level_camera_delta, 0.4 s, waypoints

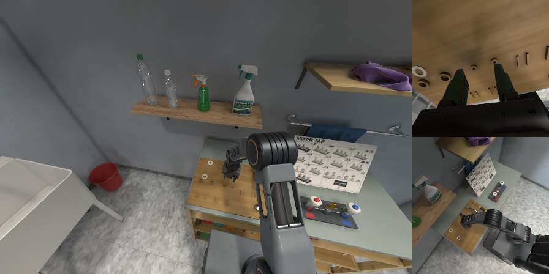R 143 724 440, 0 100 0, 93 0 -37, 46. Base. Camera 808, 0 68 74, 100 0 0

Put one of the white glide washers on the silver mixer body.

R360531544500504500501
